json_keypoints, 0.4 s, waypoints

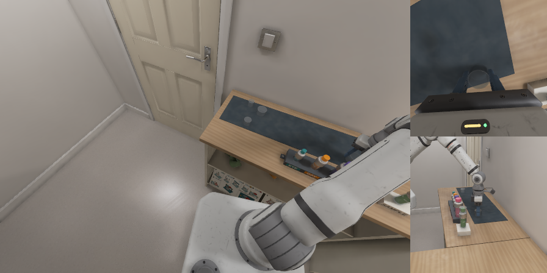R 476 -420 894, 0 0 -100, -51 -86 -1, 44. Base. Camera -6 165 1569, 55 12 -83, 22 -98 0
{"arm": {"points": [475.2, -420.2, 1013.6, 492.2, -392.1, 893.8, 459.1, -447.2, 893.4]}, "base": [0.0, 0.0, 0.000]}

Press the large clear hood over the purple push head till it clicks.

{"arm": {"points": [411.4, -357.5, 1132.5, 429.2, -336.4, 1012.7, 394.5, -377.5, 1012.4]}, "base": [0.0, 0.0, -0.001]}
